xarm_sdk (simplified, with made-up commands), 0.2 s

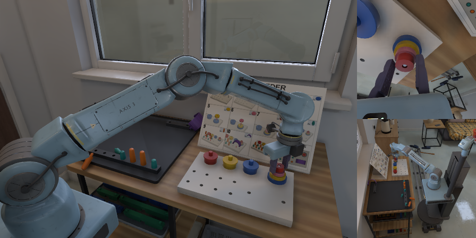R 509 -512 75, 0 0 -100, 76 -65 0, 39. Base. Camera -156 -474 532, 81 39 -44, 42 -91 -3
arm.set_servo_cartesian([508.7, -512.2, 75.4, 179.7, -0.1, 49.7])
arm.set_gripper_position(464)
base.move(0.0, 0.0, 0.0)

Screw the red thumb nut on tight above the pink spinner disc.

arm.set_servo_cartesian([512.7, -503.3, 75.4, 179.7, -0.1, 76.7])
base.move(0.0, -0.1, 0.0)
